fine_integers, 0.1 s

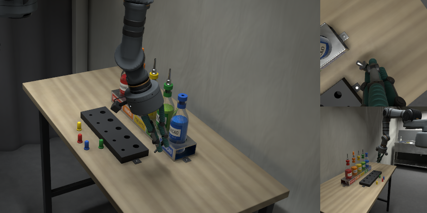R 538 -297 109, 31 -20 -93, 8 -97 23, 15. Camera -137 -1221 883, 51 71 -49, 84 -54 9
53784,-29668,10883,28863,1687,4403,1496

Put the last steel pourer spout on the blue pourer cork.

57086,-32064,14317,26362,6262,5668,727
